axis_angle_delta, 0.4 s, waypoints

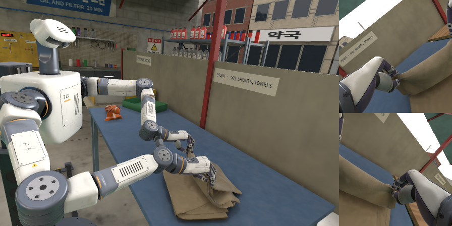R 720 -184 136, 54 15 -83, 80 21 56, 0, tips 16 42 122, 22 58 127, 3 55 126, -13 47 122, -27 49 109. L 665 16 139, 54 14 -83, -80 -21 -56, 3, tips 15 -39 123, 22 -56 127, 4 -58 124, -13 -51 122, -27 -86 110. Base. Camera 550 -807 580, 1 95 -30, 100 2 8

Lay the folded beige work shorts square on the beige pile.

right position: -3.5 -1.0 -2.8; rotation: -0.11 -0.96 -0.24 0.4; thumb: 0.4 3.1 -1.7; index: -0.3 -2.6 -1.2; middle: 0.2 -1.1 -0.6; ring: 0.0 0.1 0.0; little: -0.1 0.1 0.0
left position: -3.6 -0.9 -2.9; rotation: 0.23 -0.97 -0.01 2.7; gripper: 0.0; thumb: 0.4 -3.2 -1.7; index: -0.3 2.9 -1.3; middle: 0.1 0.5 -0.2; ring: 0.1 0.1 -0.1; little: 0.0 0.0 0.0
base: 0.0 0.0 0.0
